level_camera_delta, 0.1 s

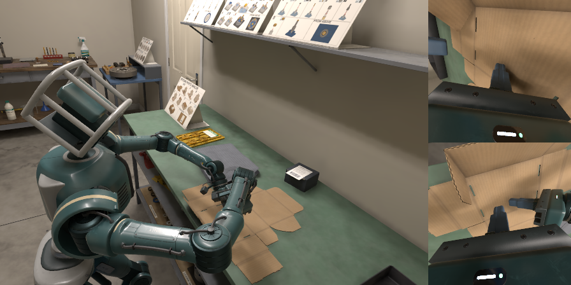R 100 688 776, -7 96 27, -50 -27 83, 0. L 96 765 846, 32 75 -58, -35 66 66, 0. Base. Camera 781, 2 45 89, 100 -4 0

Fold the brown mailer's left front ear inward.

R509540526509499514501 L497510501501500502500 B500500500
